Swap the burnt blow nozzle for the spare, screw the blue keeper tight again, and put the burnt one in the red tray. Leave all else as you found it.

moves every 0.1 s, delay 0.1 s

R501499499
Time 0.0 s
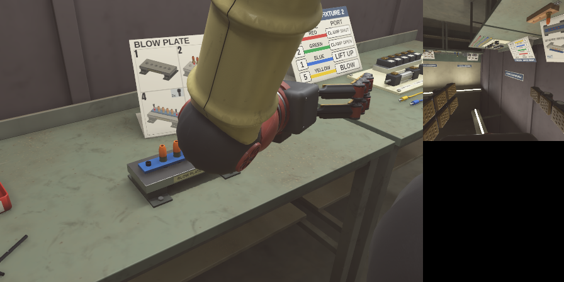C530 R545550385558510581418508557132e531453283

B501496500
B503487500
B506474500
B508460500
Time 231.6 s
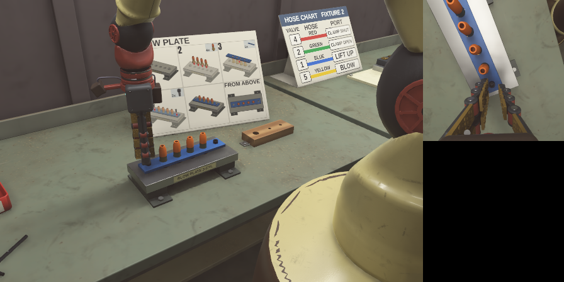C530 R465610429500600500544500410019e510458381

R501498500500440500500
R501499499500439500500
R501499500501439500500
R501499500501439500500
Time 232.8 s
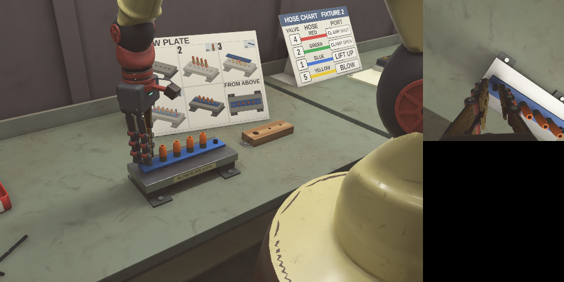C530 R465610429500600500513500599019e510458381

R500498499500439499500
R501498499500439499500
R500499500500440500500
R501498500500440500500
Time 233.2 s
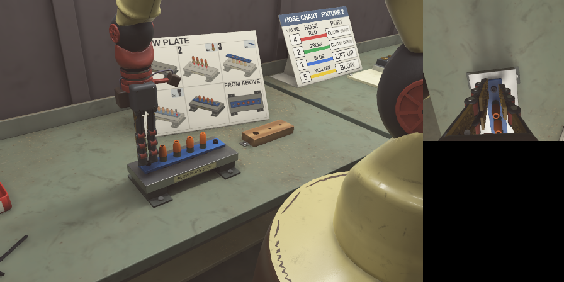C530 R464610429500600500434500575019e510458381

R501498499500439500500
R501498499500440500500
R502500500500445500500
R504502501500452500500
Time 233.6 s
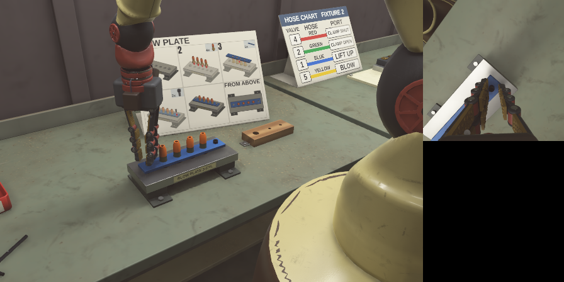C530 R464610429500600500400500500019e510458381

R504505501500461500500
R502507500500470500500
R501505500500482500500
hold
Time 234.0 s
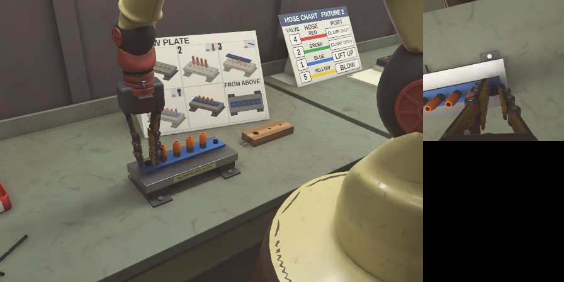C530 R465612429500600499413500451019e509460382

hold
hold
hold
R501499499501500501480
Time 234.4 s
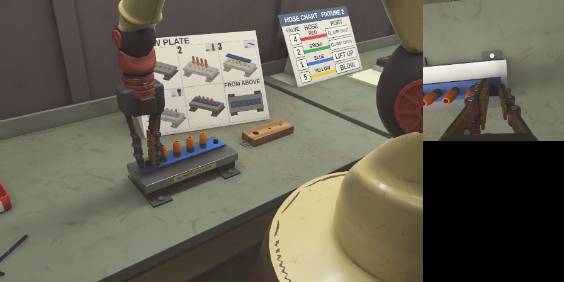C530 R465613429500600499414500449019e509460382

hold
R501498499500500500500
hold
hold
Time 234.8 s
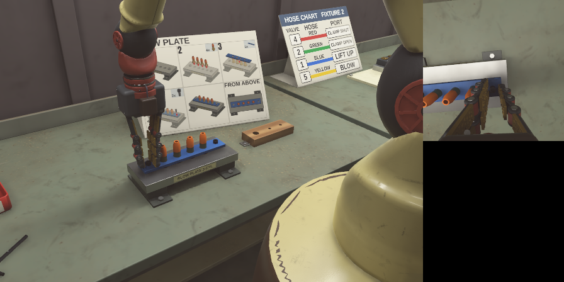C530 R465613429500600500414500449019e509460382

hold
hold
hold
hold
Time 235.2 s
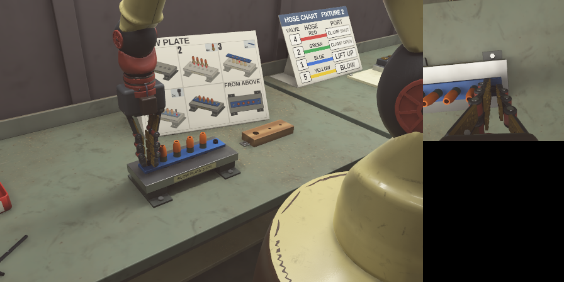C530 R466613430500600500414500449009e509460382

hold
R500499499500504500500
R500499499500523501500
R500499499500545501500
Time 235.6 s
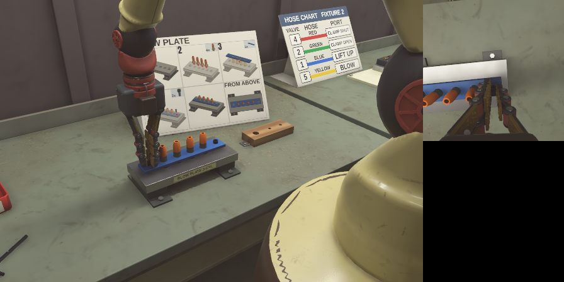C530 R465613430500600500412500453008e509460382

R500499499500557501500
R500499499500560500500
R501499499500560500500
R501499499500560501500
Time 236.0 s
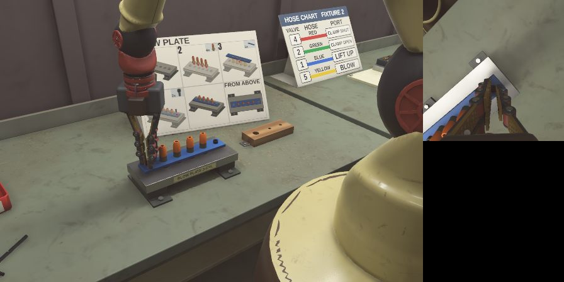C530 R465613430500600500404500529008e509460382

R501499499500560501500
R501499499500559501500
R501499499500559501500
R501499499500559501500
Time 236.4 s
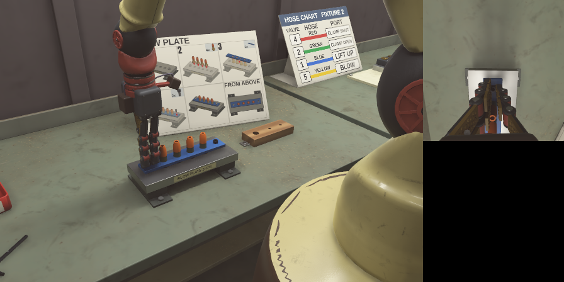C530 R466613430500600500457500590008e509460382

R501499499500560501500
R501499498500560501500
R501499498500559501500
R501499498499559501500
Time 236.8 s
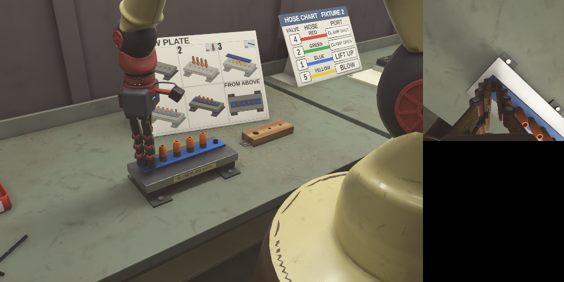C530 R466613430500600501539499592008e509460382

R500499498499559501500
R500499498500560501500
R500499498500560501500
R500499498500559501500
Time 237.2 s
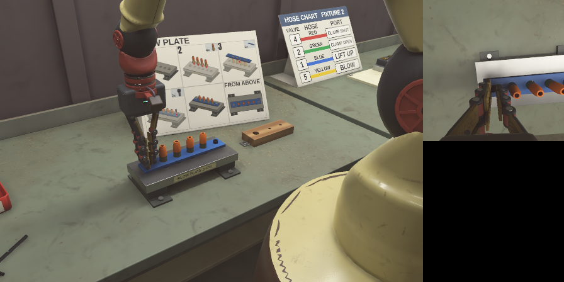C530 R466613430500600500594500533008e509460382

R500499498500559501500
R500499498500559501500
R500499499500560501500
R500499499500560501500
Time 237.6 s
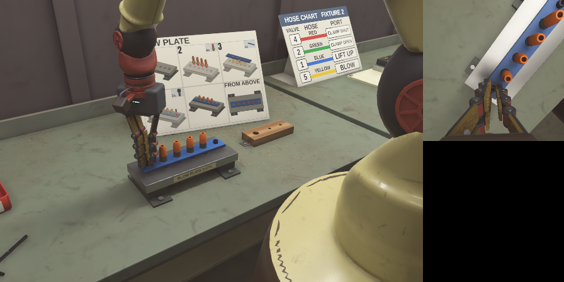C530 R466613430501600500588500452008e509460382

R500499499500559501500
R500499499500559501500
R500499499500559501500
R500499499500560501500
